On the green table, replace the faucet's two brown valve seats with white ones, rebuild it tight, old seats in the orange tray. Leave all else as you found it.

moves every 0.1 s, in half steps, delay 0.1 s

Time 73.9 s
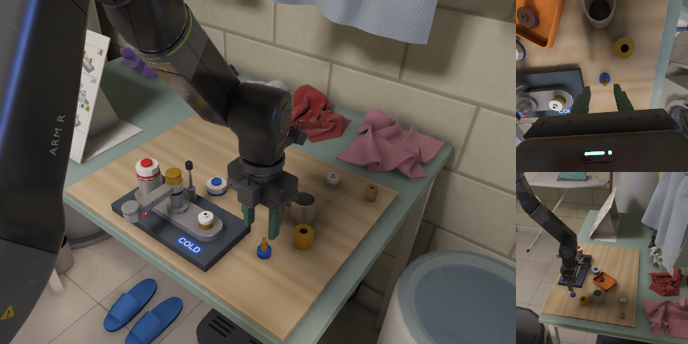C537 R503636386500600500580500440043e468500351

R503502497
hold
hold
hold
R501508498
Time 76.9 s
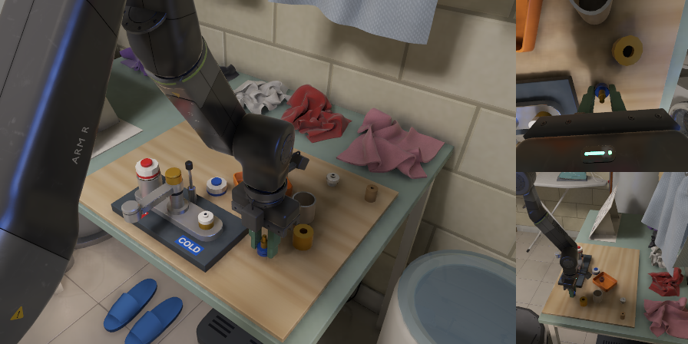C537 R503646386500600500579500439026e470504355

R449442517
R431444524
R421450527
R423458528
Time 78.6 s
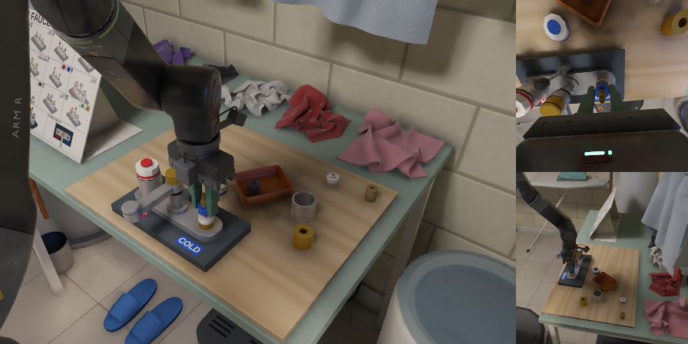C537 R476633396500600500579500439026e451497353

R501512498
hold
hold
hold
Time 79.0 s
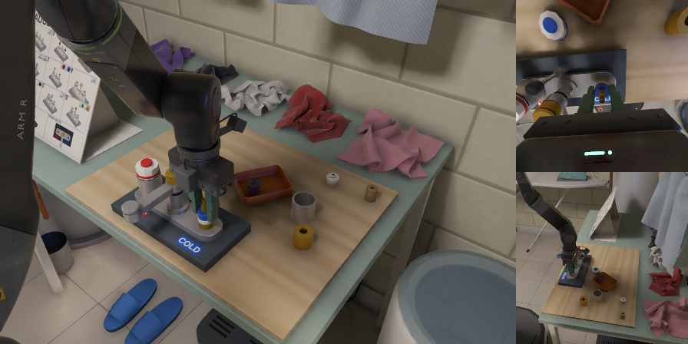C537 R476635396500600500579500439026e451498354

R502500499500500500511
hold
R501500498
hold
R501492498
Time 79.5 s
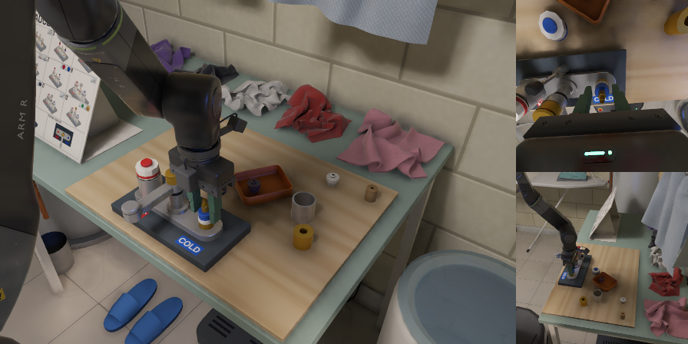C537 R476635396500600500579500439037e451498354

R501482498
R502464499
R507444498500498500500
R524442496500496500516
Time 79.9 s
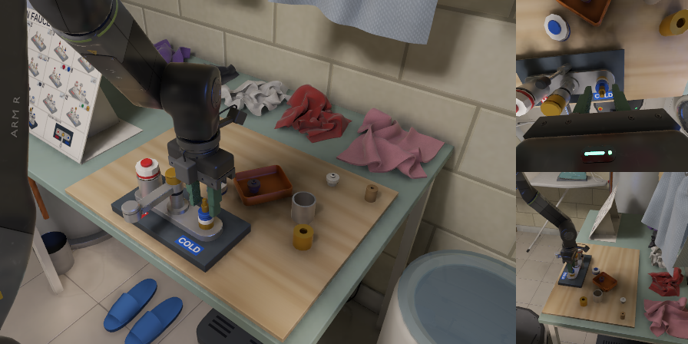C537 R477628396500600500580500440037e450494349

R545456494500494500500
R568480495500492500500
R585506493500492500500
R594528492500492500500
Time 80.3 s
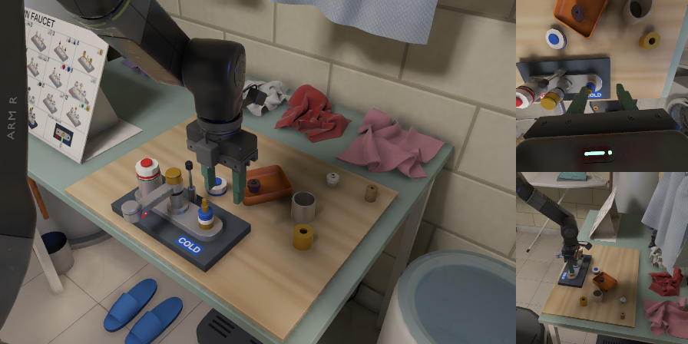C537 R490623395500600500583500444053e457493346

R596538492500492500500
R591542493500492500500
R587542494501490498500
R577538493501492498500
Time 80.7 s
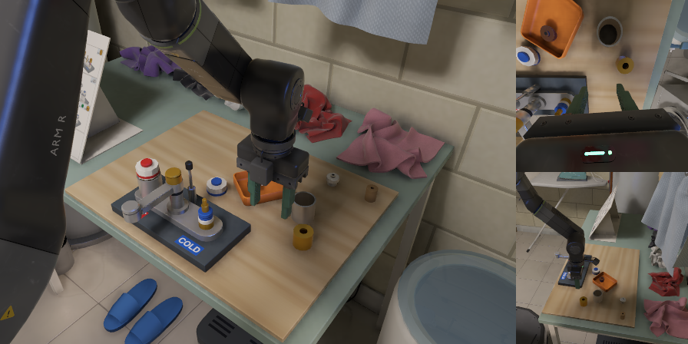C537 R510632394500600500586500450053e471501351

R562534493500494500500
R543526494500496500500
R526518497501498498500
R513510498501498498500
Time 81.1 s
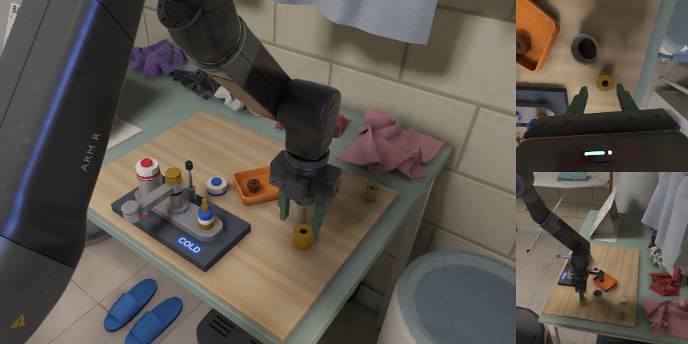C537 R520638393500600500588500453053e478507354

hold
hold
R501500498
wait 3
R499510498
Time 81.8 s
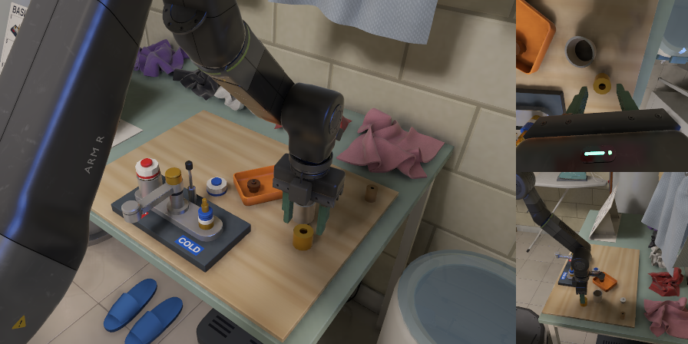C537 R521639393500600500588500453053e479507354

R499522498
R501534498
R500536500
R501530498
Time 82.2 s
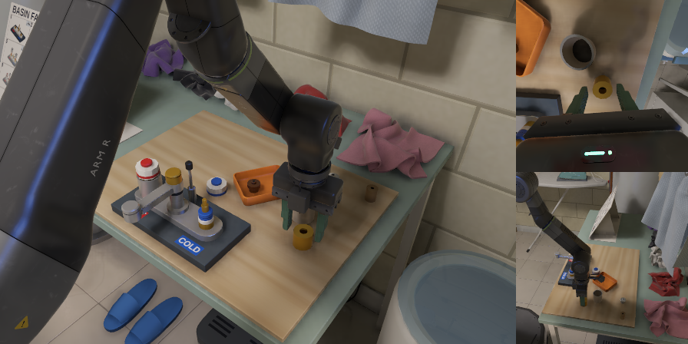C537 R521645393500600500588500453053e480511357

R501520498
hold
R501502498
R501500498502500501468
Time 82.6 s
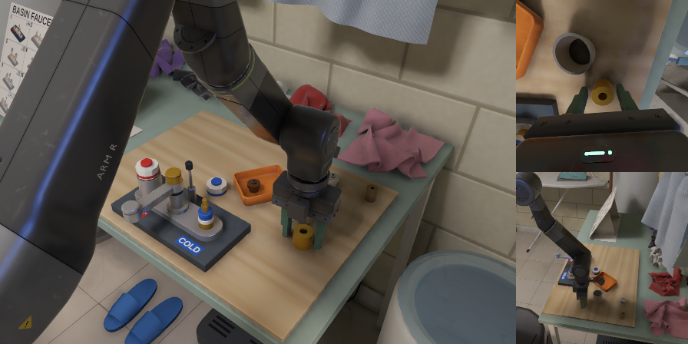C537 R521648393500600500588500453053e481513358

hold
R501498498500500500500
hold
hold
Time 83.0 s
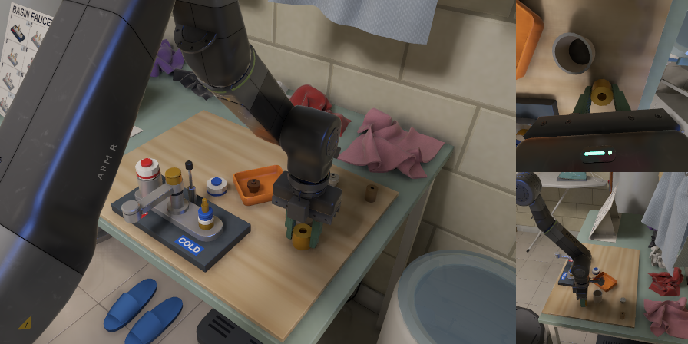C537 R521648393500600500588500453037e481513358

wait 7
R499484496
R497468497500498500500
R488448499500488500500
R473434501500478500500
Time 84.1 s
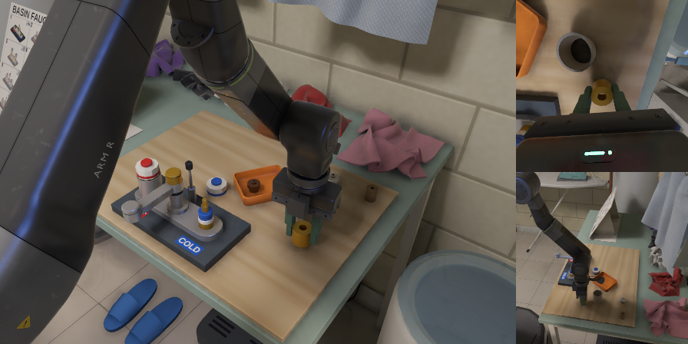C537 R520642393500600500590500457037e479509356

R452430501500468500500
R435438502500464500500
R426444504500462500500
R422448505499462502500
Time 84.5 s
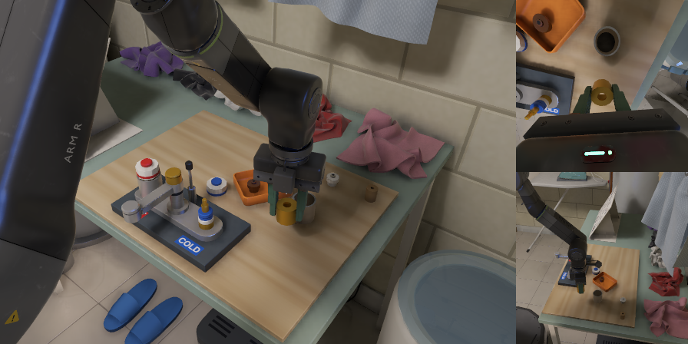C537 R509630394500600500597500477037e467498349

R420452504499462502500
R418456503500462500500
R416460503500462500500
R418466502499464502500
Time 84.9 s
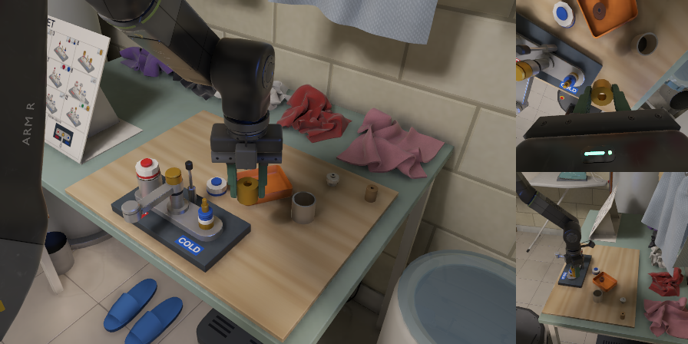C537 R491619395501600500600499507037e455491343

R429482502499470502500
R443502502501476502500
R468526501502484501500
R490542499500490500500
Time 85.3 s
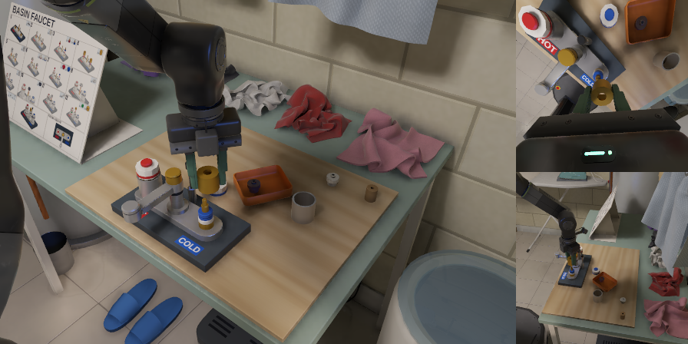C537 R477618395500600500596500528037e449489342

R498538499
R501526498
hold
R502502499
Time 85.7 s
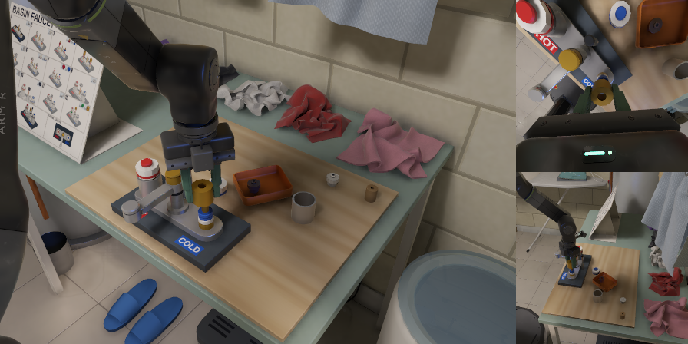C537 R476625395500600500595500530037e450492347

hold
R501500498
R501502498
R501510498
R502520499
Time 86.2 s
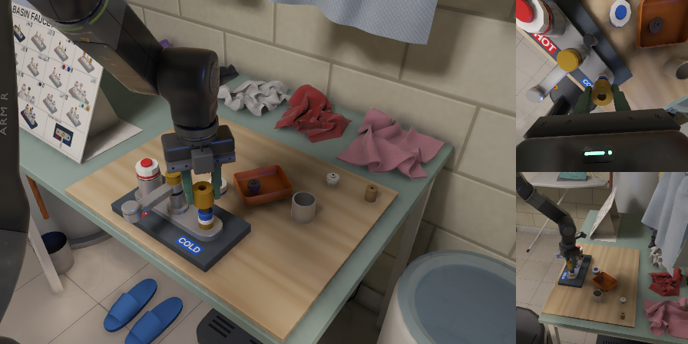C537 R476626396500600500595500530037e450493347

R501524498
R501522498
R501524498
R502528499
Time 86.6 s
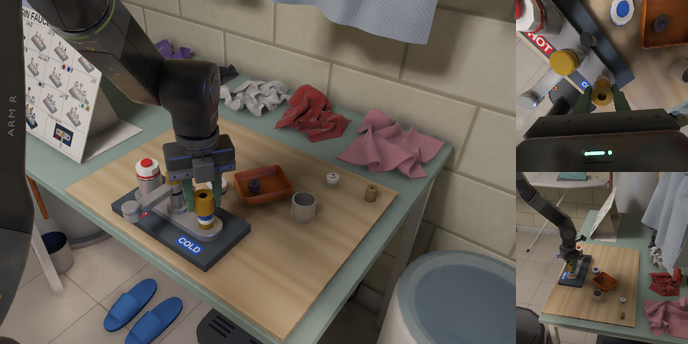C537 R476631396500600500595500530037e451496351

R502526499
R501522498
hold
R501502498
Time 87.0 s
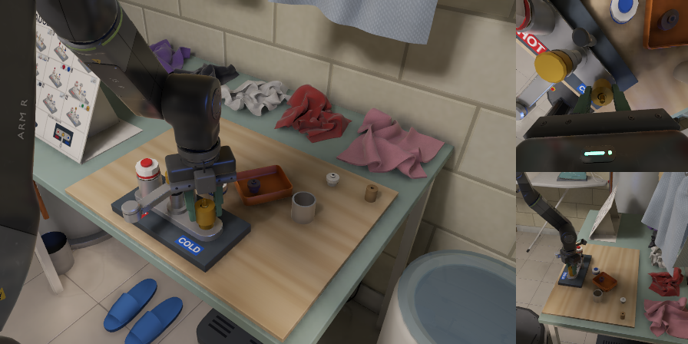C537 R476636396500600500595500530037e451498355

hold
hold
R501500498500542500500
R501500498500584500500
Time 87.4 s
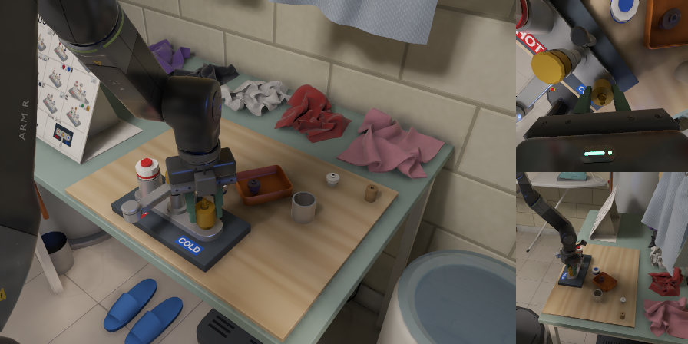C537 R476636396500600500598500518037e451498355

R501500498500600500500
R501500498500602500500
R501500498500602500500
R501500498500600500500
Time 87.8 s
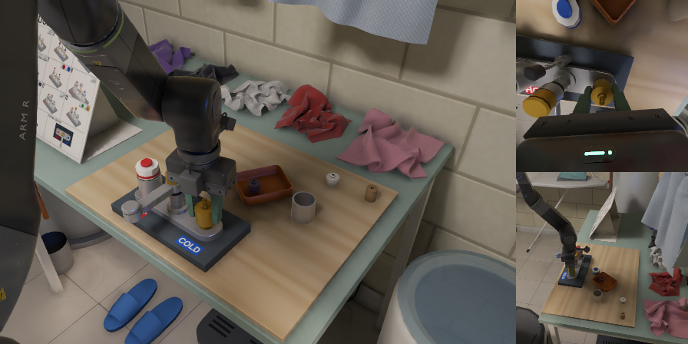C537 R476637396500600500584500445037e451498355

R501500498500600500500
R501500498500602500500
R501500498500602500500
R501500498500602500500
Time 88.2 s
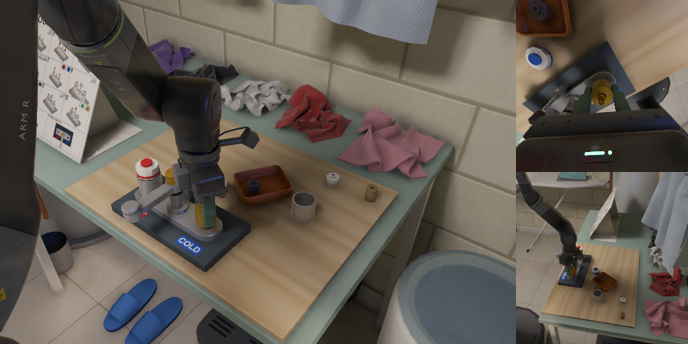C537 R476637395500600500523500403037e451499355

R501500498500602500500
R501500498500600500500
R501500498500600500500
R501500498500602500500
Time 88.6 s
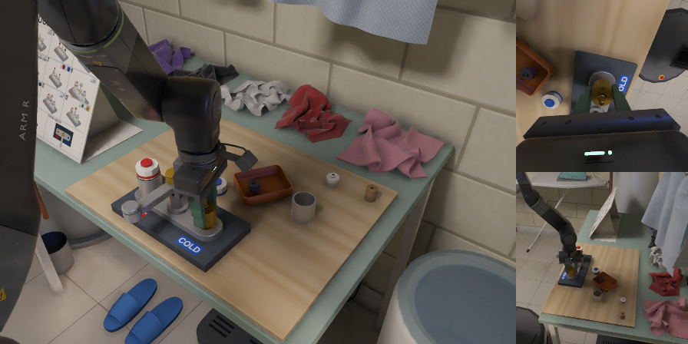C537 R476637395500600500449500414037e451499355

R501500498500602500500
R501500498500602500500
R501500498500602500500
R501500498500594500510
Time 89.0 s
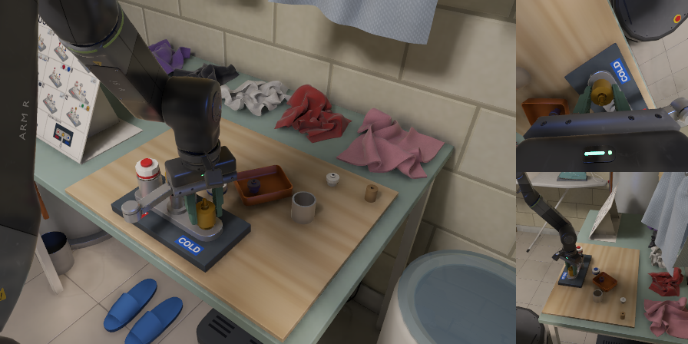C537 R476637395500600500403500474037e451499355

R501500498500558500509
R501500498500520500500
hold
hold
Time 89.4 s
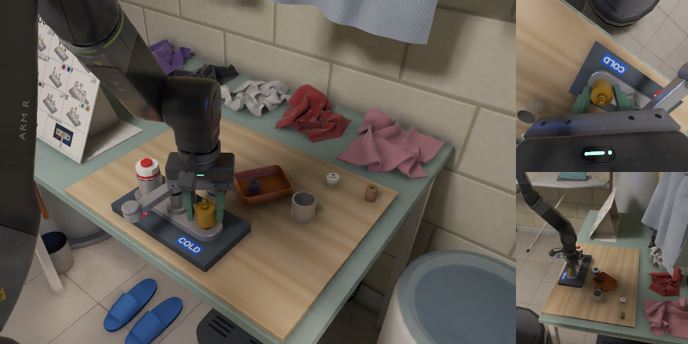C537 R476637395500600500400500500046e451499355

hold
R500498500500492500500
R500498500500454500500
R501500498500414500500
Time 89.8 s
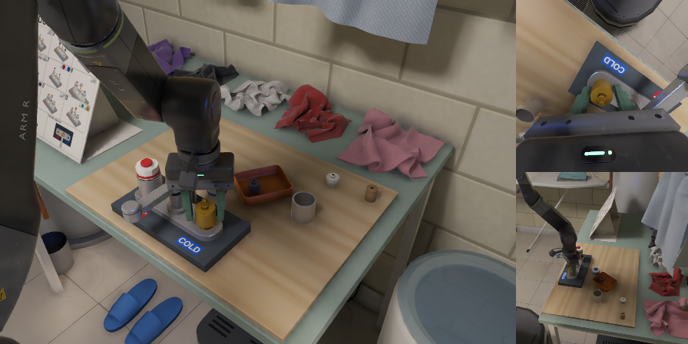C537 R476637396500600500401500485046e451499355

R501500498500396500500
R501500498500392500500
R501498498500390500500
R501498498500392500500
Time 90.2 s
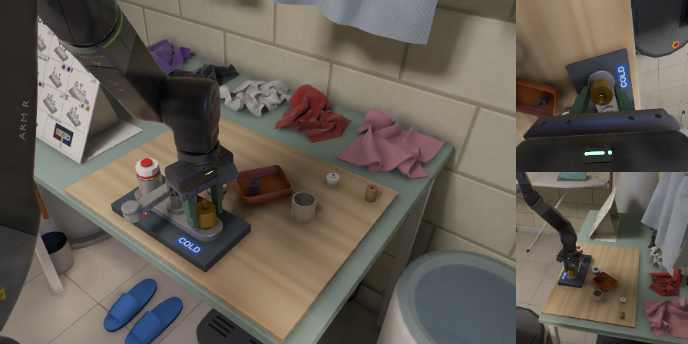C537 R476637395501600500451500413046e451499355

R502500499500392500500
R502500499500390500500
R501500498500392500500
R501498498500392500500
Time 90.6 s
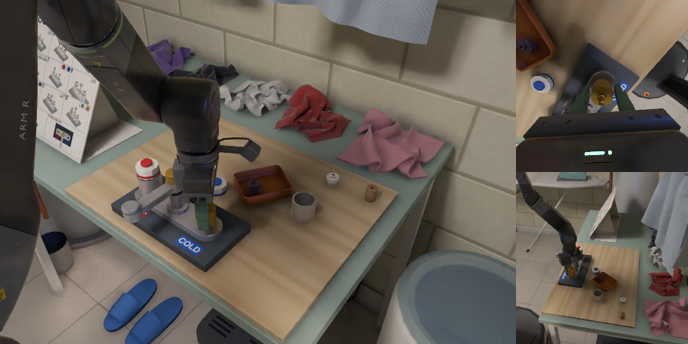C537 R476637395501600500521500402046e451499355

R501498498500392500500
R501500498499392502500
R501500498499390502500
R501500498500390500500
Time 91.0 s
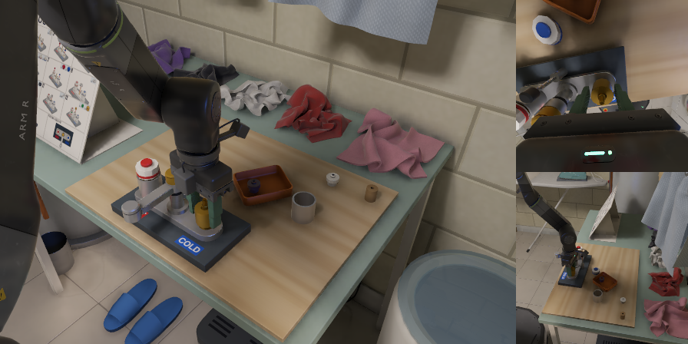C537 R476637395500600500591500458046e452499355

R501498498500392500500
R501498498500392500500
R502500499500392500500
R501500498500390500500
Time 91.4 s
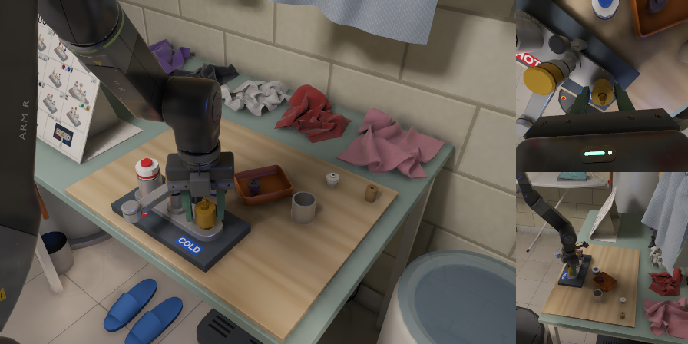C537 R476637395500600500596500528046e452499355

R500500500500390500500
R501498498500392500500
R501498498500392500500
R501500498502392501500
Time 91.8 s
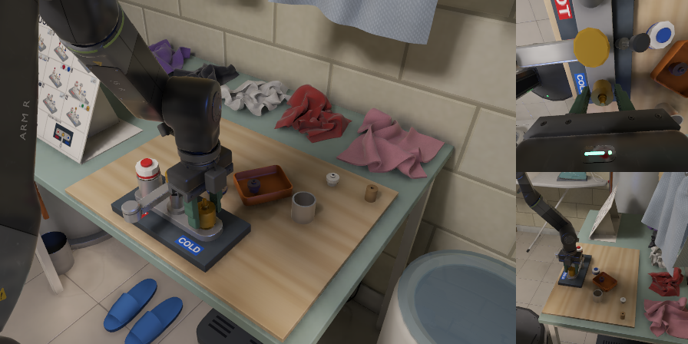C537 R476637395500600499545501589046e451499355

R501500498502392501500
R502500499500392500500
R502498499500390500500
R501498498500390500500
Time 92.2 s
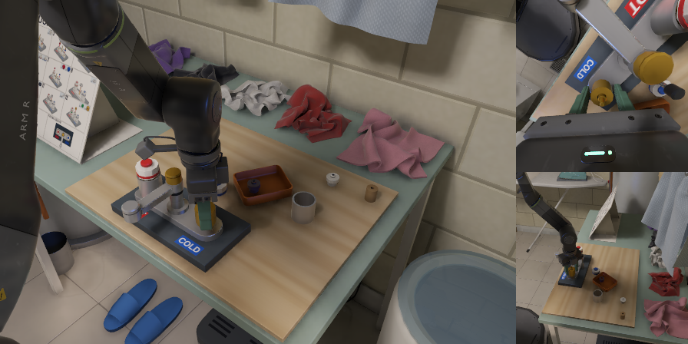C537 R476637396500600500465500594046e452499355

R501498498500392500500
R501500498500400500500
R501500498500438500500
R501500498500478500500
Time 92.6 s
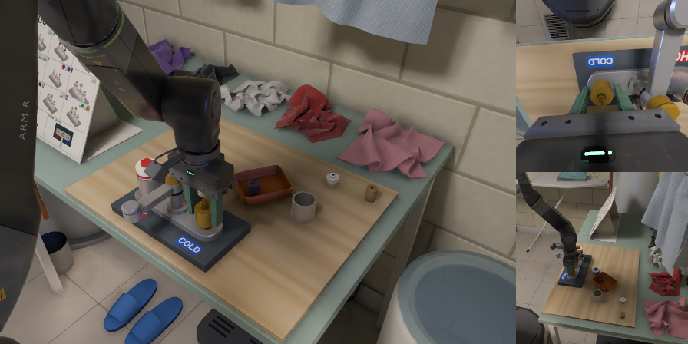C537 R476637395500600499414501551046e451499355

hold
R501500498502500501476
hold
R501498498500500500500
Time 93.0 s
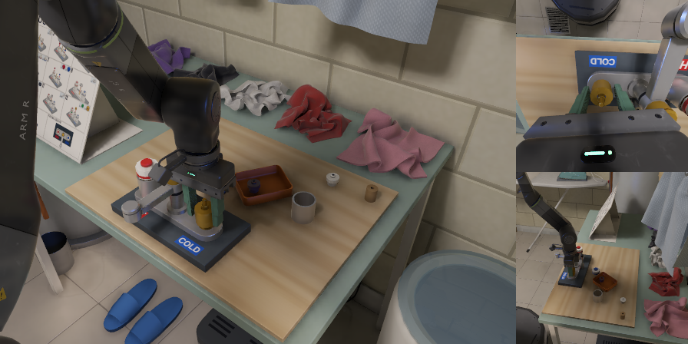C537 R476637395500600500413500550046e451499355

hold
hold
hold
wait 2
R500500500500546500500
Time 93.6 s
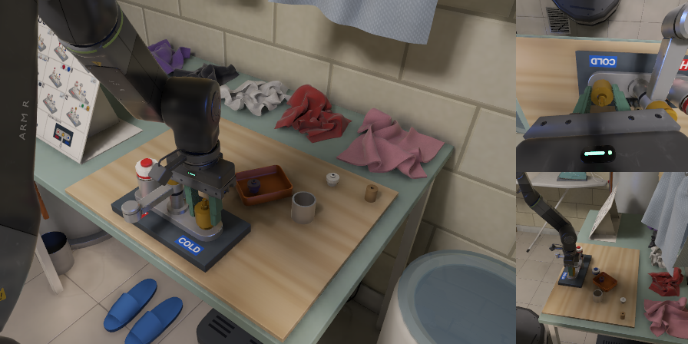C537 R476637395500600499413501550037e451499355

R500500500500592500500
R500500500500608500500
R500500500500610500500
R501500498500610500500
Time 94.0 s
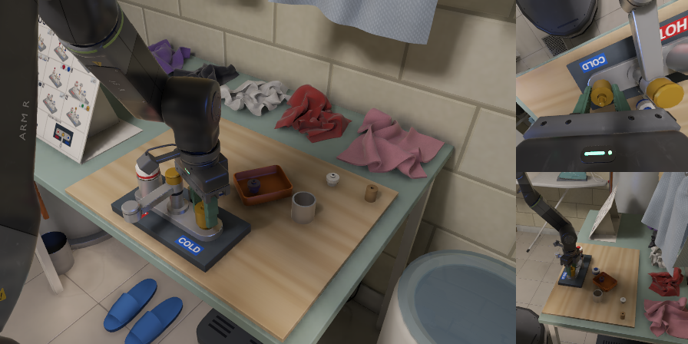C537 R476637395500600499460501592037e451499355

R501500498500610500500
R501500498500610500500
R501500498500608500500
R501500498500608500500
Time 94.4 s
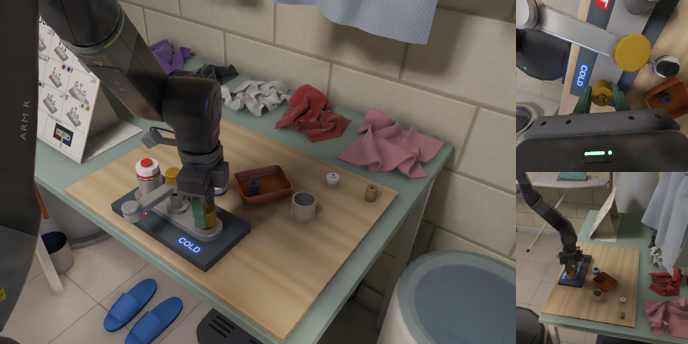C537 R476637396500600500540501592037e452499355

R501500498500608500500
R501500498500610500500
R501500498500610500500
R501500498500608500500
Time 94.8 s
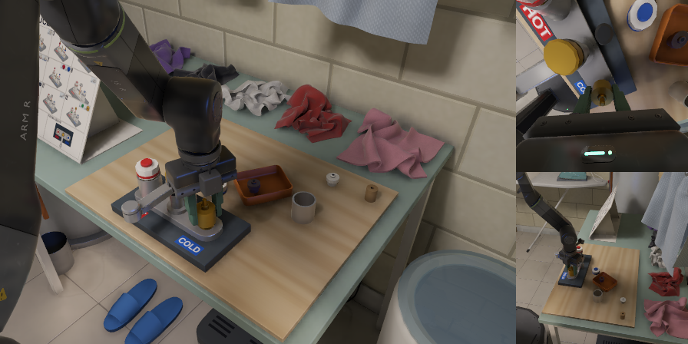C537 R476637396499600500595501533037e452499355

R501500498500608500500
R499500498500608500500
R499500498500608500500
R499500498500610500500
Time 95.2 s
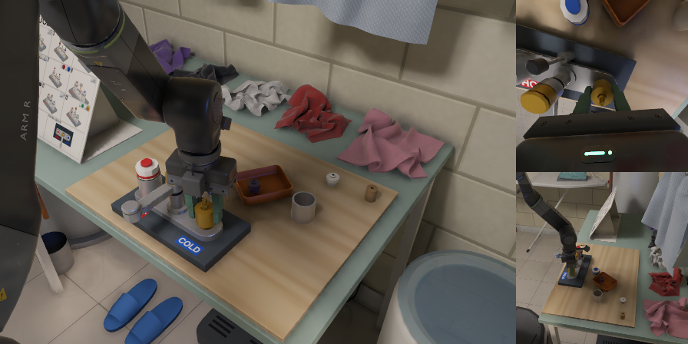C537 R476637396500600500589501454037e452499355

R499500498500610500500
R499500498500608500500
R499500498500608500500
R499500498500608500500
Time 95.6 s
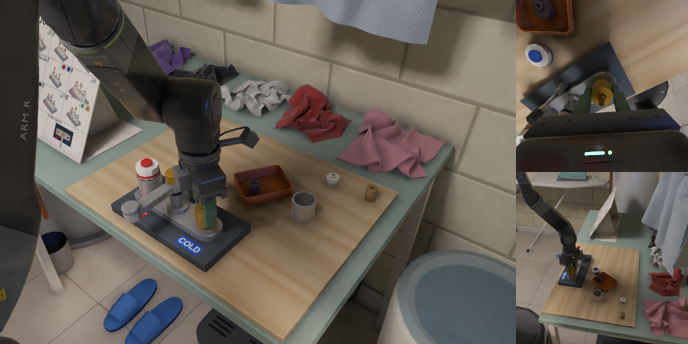C537 R476637396500600501526501403037e452499355

R499500498500610500500
R499500498500610500500
R498500499500608500500
R498500499500608500500
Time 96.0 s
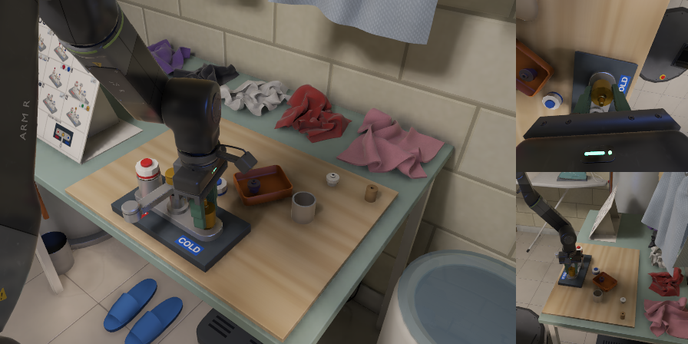C537 R476637395501600500447501415037e451499355

R498500499500608500500
R498500499500608500500
R498500499500602500510
R500500500500564500509
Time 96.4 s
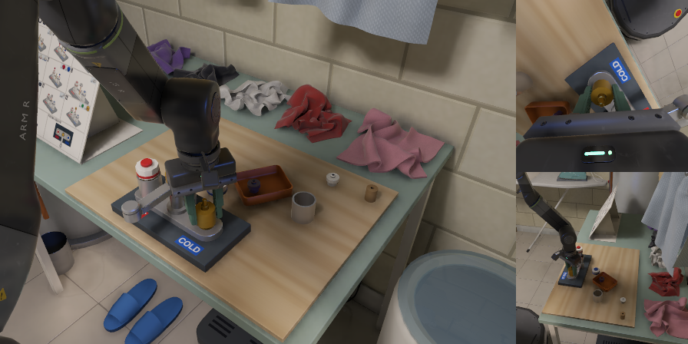C537 R476637395501600500402501480037e451499355

hold
hold
R501498498500492500500
R501498498500454500500
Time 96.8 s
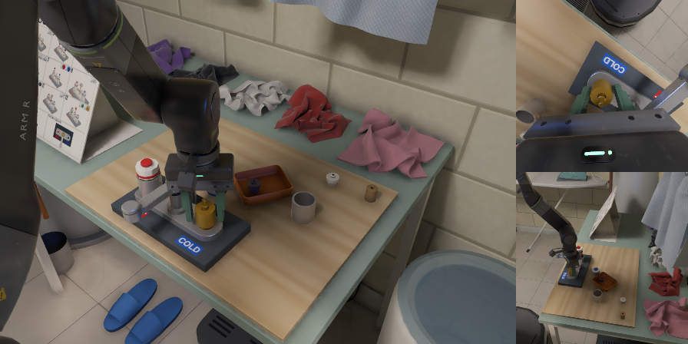C537 R476637396501600500400501498046e451499355

R501500498499414502500
R501500498499396502500
R502498499500392500500
R501498498502390501500
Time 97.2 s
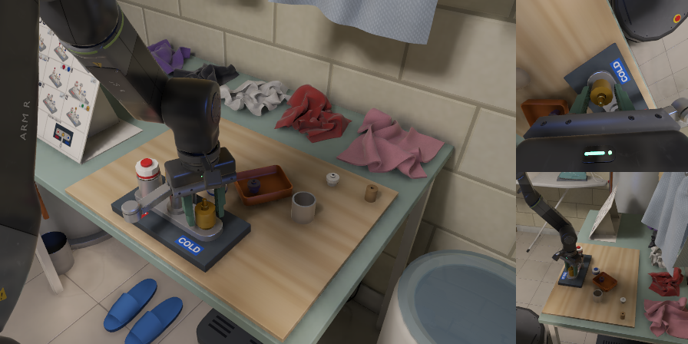C537 R476637395500600499421500439046e451499355

R501500498502390501500
R501500498500392500500
R501500498500392500500
R500500500500392500500
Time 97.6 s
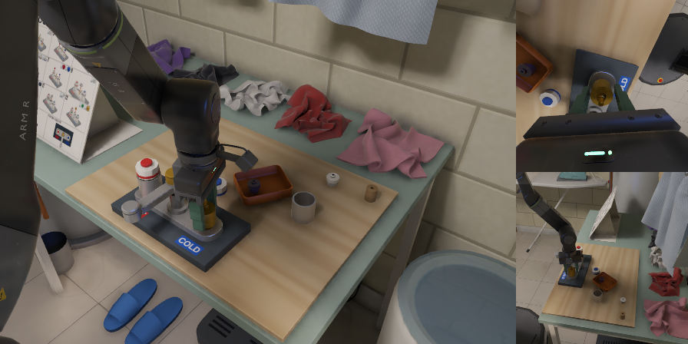C537 R476637395500600500491500400046e451499355

R501498498500392500500
R501498498500392500500
R502498499500392500500
R501500498500390500500
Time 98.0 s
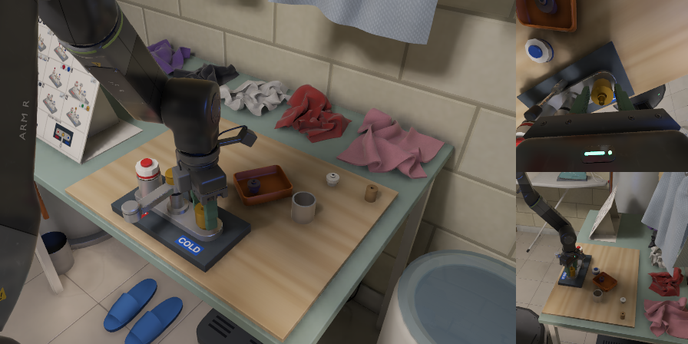C537 R476637395500600501566500425046e451499355

R501500498500390500500
R501500498500392500500
R501500498500392500500
R501498498500392500500
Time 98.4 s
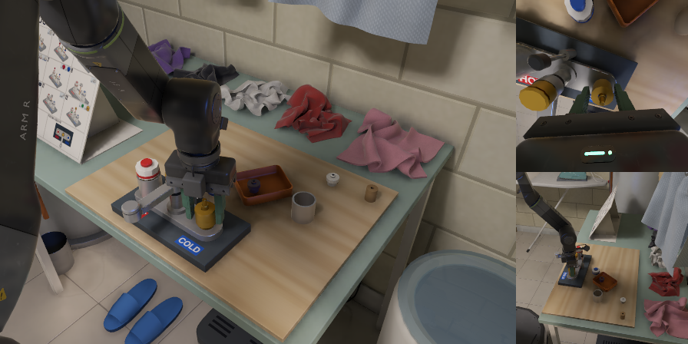C537 R476637395500600500600500508046e452499355

R501498498500390500500
R502500499500390500500
R502500499500392500500
R501498498500392500500
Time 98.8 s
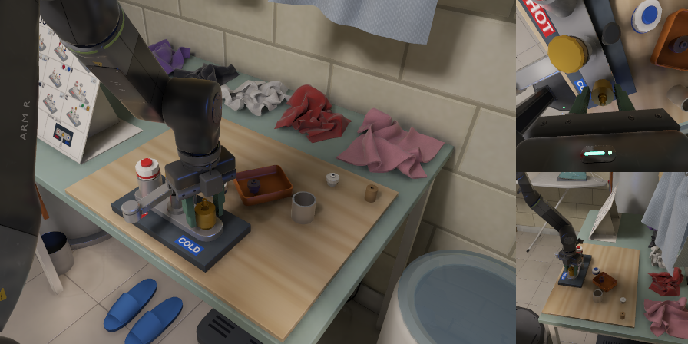C537 R476637395499600500569501572046e452499355

R501498498500392500500
R501500498500392500500
R501500498502390501500
R501500498502390501500
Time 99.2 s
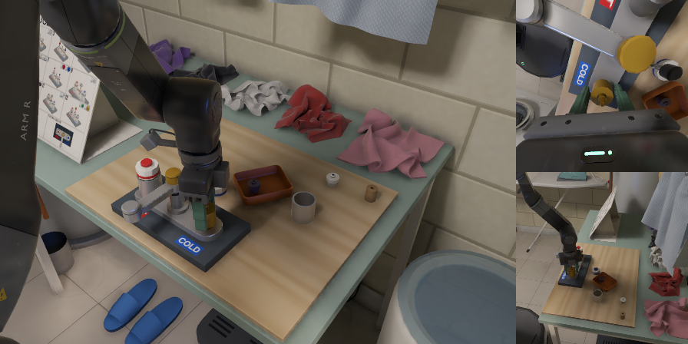C537 R476637395500600499495501600046e452499355

R501498498500392500500
R501498498500392500500
R501500498500398500500
R501500498500438500500
